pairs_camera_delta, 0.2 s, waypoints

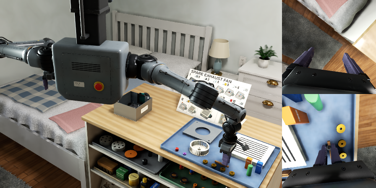R 431 342 1535, -1 90 44, -60 34 -73, 17. L -556 -36 1931, -2 90 44, 98 11 -18, 94. Base. Camera 1004, 2 -90 -44

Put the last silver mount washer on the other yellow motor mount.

R: position x=-17 y=-30 z=+11 rotation rx=-0.1 ry=+0.3 rz=+0.2 grip=-17 | L: position x=+0 y=+0 z=+0 rotation rx=+0.2 ry=-0.2 rz=-0.1 | base forward=-1 left=+0 turn_left=+0.0
